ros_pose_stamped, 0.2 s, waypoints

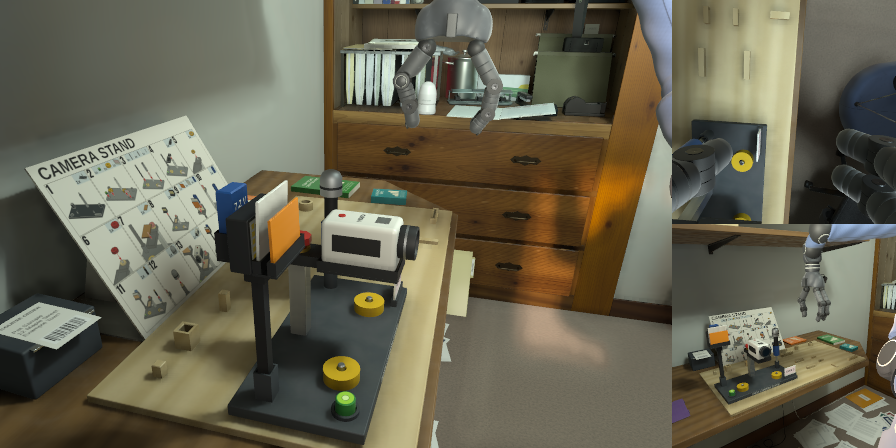R 330 -562 315, 0 0 -100, -66 75 0, 79, tips 0 -52 176, 15 50 178, -15 50 178. Base. Camera 913 -4 461, -51 -77 -39, -83 56 0
pose: {position: {x: 0.3299, y: -0.5620, z: 0.3150}, orientation: {x: 0.351, y: -0.936, z: -0.001, w: 0.001}}
gripper: {position: 0.0790}
thumb: {thumb_x: 0.0000, thumb_y: -0.0517, thumb_z: 0.1764}
index: {index_x: 0.0152, index_y: 0.0498, index_z: 0.1780}
middle: {middle_x: -0.0152, middle_y: 0.0497, middle_z: 0.1779}
base: {forward: 0.0000, left: 0.0000, turn_left: 0.000}

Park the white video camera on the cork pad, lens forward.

finished: true
